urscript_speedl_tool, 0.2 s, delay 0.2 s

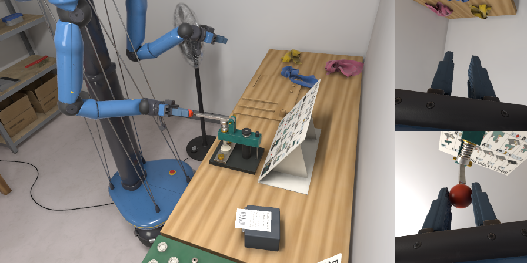R -113 741 1081, 91 -3 -42, 38 50 78, 32. L 73 609 1531, 81 43 39, -43 0 90, 24. Base. Camera 1717, -6 61 79, 100 10 0

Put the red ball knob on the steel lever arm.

speedl(in_tool([0.000, 0.000, 0.000, 0.00, -0.02, -0.03]), a=5) # right
rq_move(254) # right
speedl(in_tool([0.000, 0.000, 0.000, 0.00, 0.00, 0.00]), a=5) # left
rq_move(189) # left
set_base([0.000, 0.000, 0.00])
